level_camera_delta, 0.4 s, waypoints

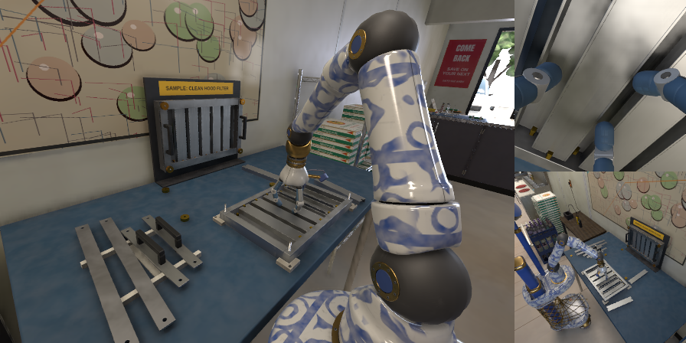R 141 399 684, 3 100 9, -66 9 -75, 60, tips 0 -42 147, 29 21 145, -29 21 145. Base. Camera 1301, 3 39 92, 100 -7 0

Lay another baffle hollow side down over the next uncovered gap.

R499475500500500500507t500500499i507500501m493500501 B500500500
